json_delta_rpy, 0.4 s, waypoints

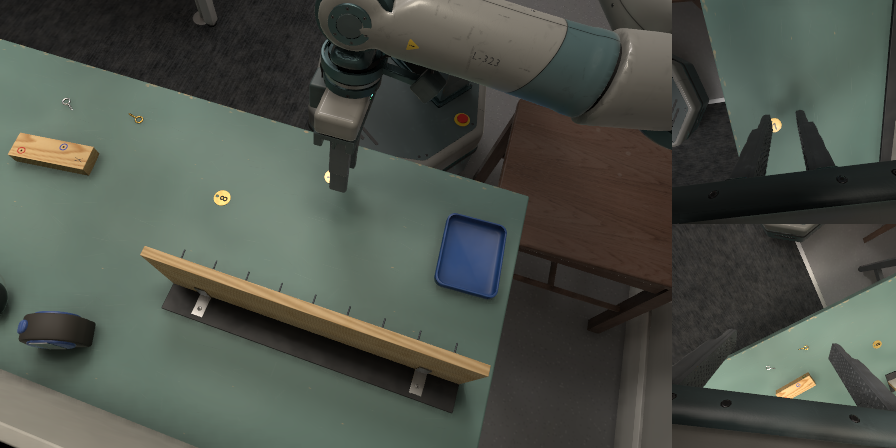R 642 49 220, 0 0 -100, 0 100 0, 128. L 528 410 50, 11 9 -99, 79 60 15, 33. Camera 724 662 620, -23 -31 -92, -82 58 1

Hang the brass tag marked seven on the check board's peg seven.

{"right": {"position": {"x": -0.6, "y": 0.6, "z": 0.0}, "rotation": {"roll": 0.1, "pitch": 0.1, "yaw": 0.0}}, "left": {"position": {"x": 2.4, "y": -23.6, "z": -24.0}, "rotation": {"roll": -5.2, "pitch": 6.7, "yaw": 14.4}}}
